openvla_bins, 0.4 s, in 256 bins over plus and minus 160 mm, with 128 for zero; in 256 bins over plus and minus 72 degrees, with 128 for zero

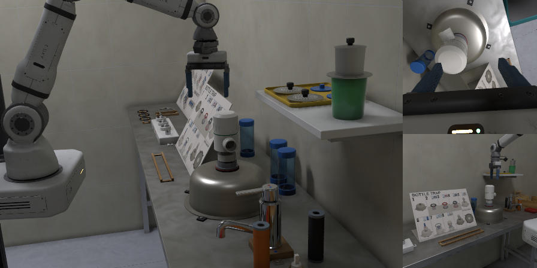R 20 -121 1478, 4 96 28, -98 -1 18, 96. Base. Camera 1450, -5 -96 -28

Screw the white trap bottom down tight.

85 124 120 126 68 110 223 128 128 128
